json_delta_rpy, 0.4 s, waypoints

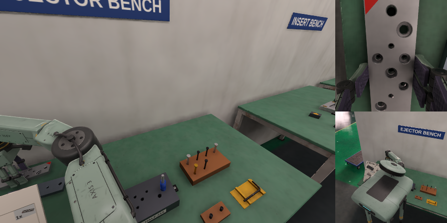R 714 459 19, 0 0 -100, -97 -23 0, 58. Base. Camera 243 -25 496, 84 -24 -49, -27 -96 0

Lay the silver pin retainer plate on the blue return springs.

{"arm": {"position": {"x": 0.6, "y": -1.4, "z": 23.3}, "rotation": {"roll": 0.3, "pitch": 0.0, "yaw": 0.4}, "grip": 0.39}, "base": {"forward": -0.2, "left": 0.0, "turn_left": 0.0}}
